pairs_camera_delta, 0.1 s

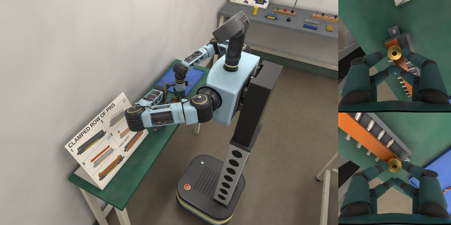R 67 -101 1598, 0 69 72, -26 -70 67, 20, tips 17 -18 130, 19 18 131, -19 5 126, -19 -5 126. L -46 43 1457, 0 70 72, -64 -55 54, 20, tips 19 18 130, 19 -18 131, -19 -5 126, -19 5 126. Base. Camera 1134, 1 -70 -72

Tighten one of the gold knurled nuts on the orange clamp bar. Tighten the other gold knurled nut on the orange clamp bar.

R: position x=+1 y=+0 z=+0 rotation rx=-0.1 ry=+0.2 rz=+0.2 grip=-15 thumb thumb_x=+1 thumb_y=+32 thumb_z=-17 index index_x=+1 index_y=-47 index_z=-37 middle middle_x=+0 middle_y=-30 middle_z=-23 ring ring_x=+0 ring_y=+30 ring_z=-23 | L: position x=+1 y=+0 z=-1 rotation rx=-0.1 ry=+2.5 rz=+2.5 grip=-15 thumb thumb_x=+0 thumb_y=-32 thumb_z=-17 index index_x=+1 index_y=+46 index_z=-35 middle middle_x=+0 middle_y=+30 middle_z=-24 ring ring_x=+0 ring_y=-30 ring_z=-23 | base forward=+0 left=+0 turn_left=+0.0
